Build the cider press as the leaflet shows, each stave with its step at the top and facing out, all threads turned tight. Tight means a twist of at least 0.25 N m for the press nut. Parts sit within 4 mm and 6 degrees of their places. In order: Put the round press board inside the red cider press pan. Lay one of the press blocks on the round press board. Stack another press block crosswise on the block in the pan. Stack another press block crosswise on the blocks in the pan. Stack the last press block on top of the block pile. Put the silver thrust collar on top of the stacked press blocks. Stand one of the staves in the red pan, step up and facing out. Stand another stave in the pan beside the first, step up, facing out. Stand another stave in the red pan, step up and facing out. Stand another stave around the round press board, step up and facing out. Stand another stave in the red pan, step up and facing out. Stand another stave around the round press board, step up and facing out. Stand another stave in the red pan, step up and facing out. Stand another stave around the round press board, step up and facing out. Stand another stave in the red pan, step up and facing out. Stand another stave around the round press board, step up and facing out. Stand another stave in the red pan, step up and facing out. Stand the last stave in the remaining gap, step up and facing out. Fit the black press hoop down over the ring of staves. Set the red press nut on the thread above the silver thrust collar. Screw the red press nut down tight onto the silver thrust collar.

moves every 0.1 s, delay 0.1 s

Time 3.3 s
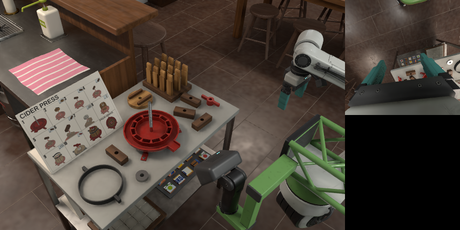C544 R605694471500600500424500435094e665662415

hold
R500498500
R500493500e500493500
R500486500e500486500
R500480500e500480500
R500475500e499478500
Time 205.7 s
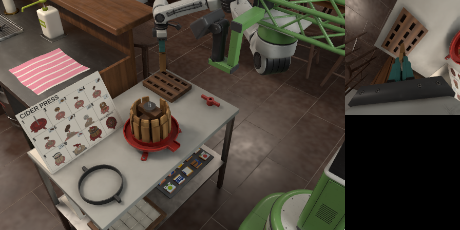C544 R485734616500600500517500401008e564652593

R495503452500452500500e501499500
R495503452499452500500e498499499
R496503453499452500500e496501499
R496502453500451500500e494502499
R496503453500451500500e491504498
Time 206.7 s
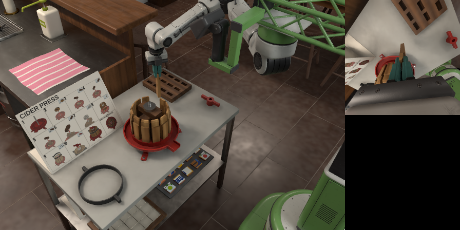C544 R480738566500600500592500538008e558652591

R496502455499454500500e480505492
R496502461499460500500e482504492
R497502468500466500500e483504492
R498501476500475500500e489503495
R499501483500483500500e492501496
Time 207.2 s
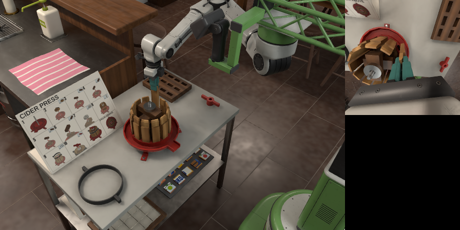C544 R478739544500600500538500592008e548655587

R500501490500490500500
R499500495500495500500
hold
hold
hold
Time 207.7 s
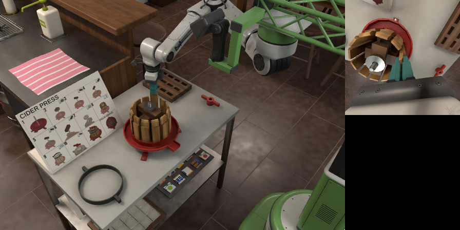C544 R478740539500600500521500598008e545655585

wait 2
R502505500
R503510500
R502514500
R500515500
R500515500
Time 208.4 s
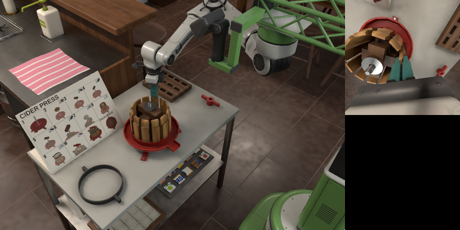C544 R478744539500600500521500598008e545658585

R500515499
R500511500
R500507500
hold
hold
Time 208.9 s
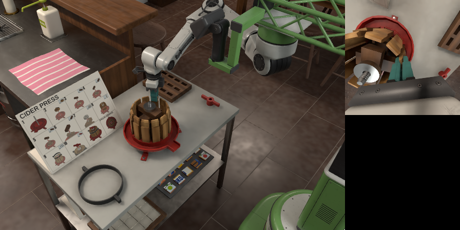C544 R478750539500600500521500598008e544663586

hold
R500500500500499500510
R500500500500499500509e499496499
hold
hold
hold
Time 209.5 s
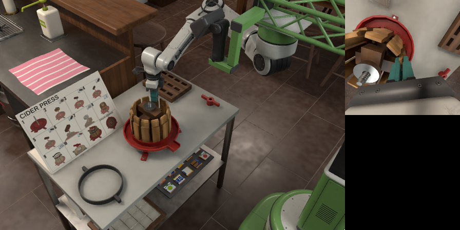C544 R478751539500600500521500598010e544662585

hold
R501496500
R500489500
R500478500
R500466500
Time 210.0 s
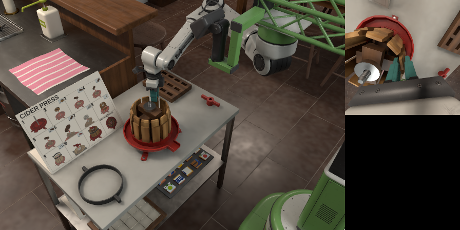C544 R478750539500600500521500598017e544661585

R500455500e508470499
R500448500
R500451500
R501463500
R500476500e504484497
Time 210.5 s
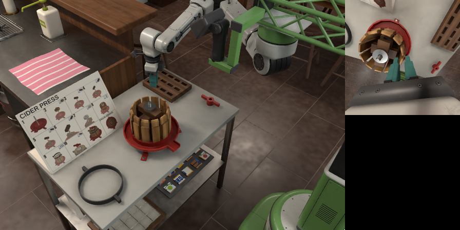C544 R478726539500600500520500598017e548647585

R500487500e502489497
R500493500e501495499
hold
hold
hold
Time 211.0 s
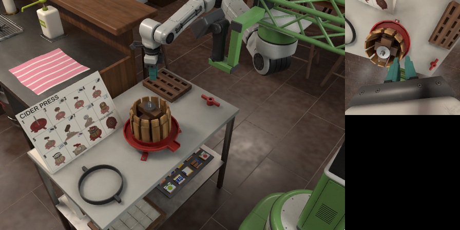C544 R478718539500600500521500598017e550643584

hold
hold
B500502504
B499510516
B496519532
R499500498501500500500 B494528547
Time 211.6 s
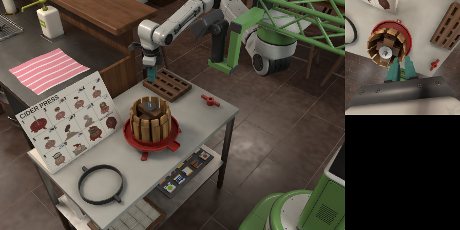C544 R475719534500600500519500598017e546643580

B494534557
B493537563
B492537564
B493534559
B495529550
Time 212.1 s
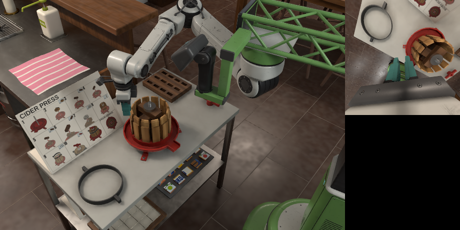C544 R453719476500600500497500600017e511643537

B496522537
B498512520
hold
hold
hold
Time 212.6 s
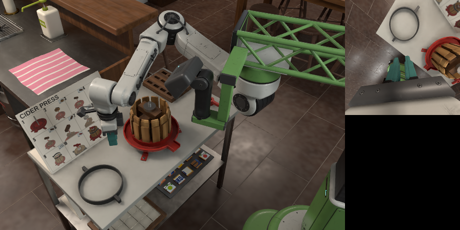C544 R446719444500600501485499599017e497643511

hold
hold
hold
R500503500e500503500
R500507500e500508500
R500508500e500509500
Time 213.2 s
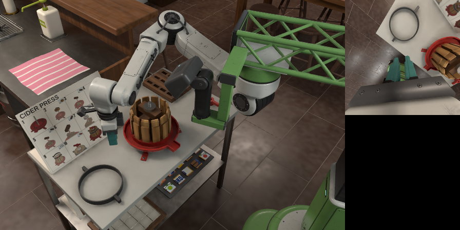C544 R446719445500600501485499599017e497643512

R500504500
hold
hold
hold
R501497499500501500500
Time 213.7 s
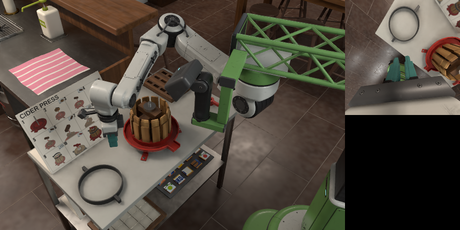C544 R446721445500600501485499599017e497645512

R500497498500503500500
R500506495500508500500
R499520492500513500515
R499537490500517500500e487517492
R499550488500520500500e484524490
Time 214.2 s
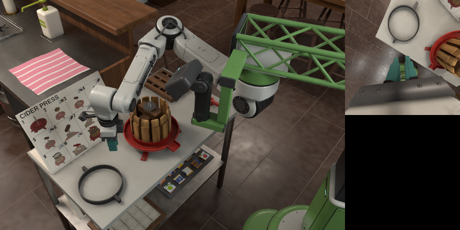C544 R446725443500600501497499600017e496647510

R499559486500523500500e482532488
R498564485500524501500e482539487
R498565485500525501500e484543487
R499564485500525500500e485545484
R499560486500523500500
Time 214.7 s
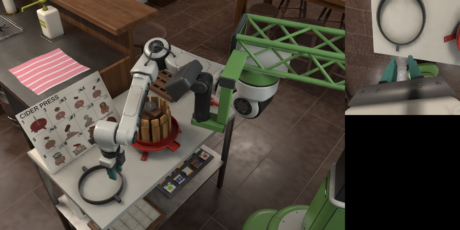C544 R445759435501600501542499591032e486665504

R499553488499520501500
R499540491499515501500e496530490
R499527494500511501500
R499515496500506501500
R500508498500503500500
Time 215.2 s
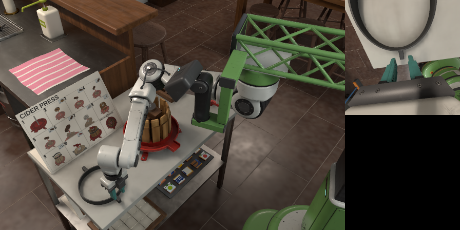C544 R444782430500600500567500575032e482683497

R500503499500501500500
hold
hold
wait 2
R499504500
R498509501
